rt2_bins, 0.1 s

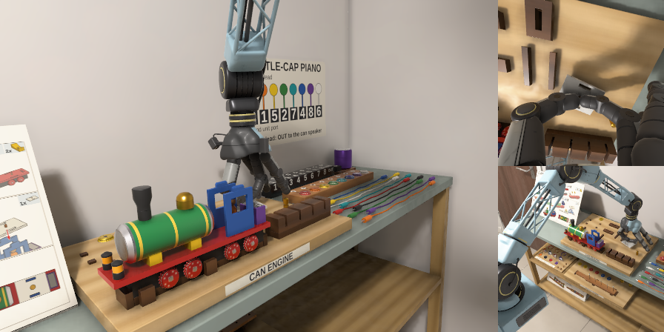R 841 -24 53, -1 1 -100, 25 -97 -1, 0, tips 0 -14 158, 30 118 163, 0 7 160, -30 119 162. Camera 229 402 280, 80 -57 -19, -59 -81 -6

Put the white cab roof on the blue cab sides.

0 126 131 140 128 128 129 255 128 128 128 128 126 129 128 128 128 128 126 130
